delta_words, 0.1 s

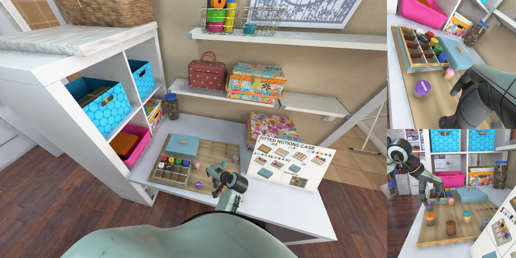R 111 777 322, -1 100 1, -43 -2 90, 33, tips 19 20 149, 20 92 150, 8 52 89, -13 49 80. Base. Head 33 46. Camera 878, 0 72 70, 100 0 0

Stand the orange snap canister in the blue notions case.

R right 45 down 1 near 16 tipnear 1 close 1t500500500i500500500m500500500r500500500 B500500500
